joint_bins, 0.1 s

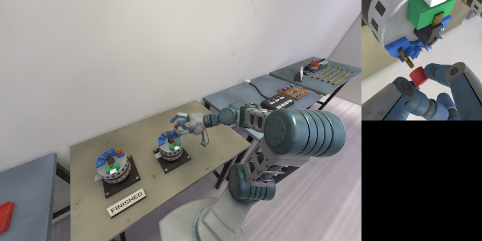R joints 62 -42 -10 143 -57 14 -42, 476 22 207, 50 69 -53, 31 43 85, 0, tips 0 29 121, 18 0 161, 0 45 158, -19 0 161. Torso joints 514. Base. Camera 20 140 691, 70 -21 -68, -28 -96 0

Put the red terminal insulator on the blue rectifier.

128 128 129 129 128 127 126 0 128 128 128 128 128 128 128 128 128 128 128 128 128 128 128 128
